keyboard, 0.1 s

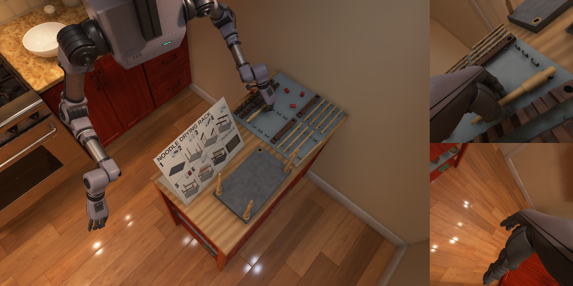R -507 1158 338, -61 79 7, 44 41 -80, 96, tips 15 -12 123, 26 105 124, 5 106 125, -16 106 122, -40 102 103. L 260 1172 915, -13 98 12, -71 -18 68, 22, tips 15 -28 125, 22 -65 126, 5 -65 126, -11 -40 66, -27 -38 60. Base. Camera 1204, 0 86 51, 100 0 0

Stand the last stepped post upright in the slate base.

L> x12 thumb 0 -2 0 index -1 2 0 middle 0 2 0
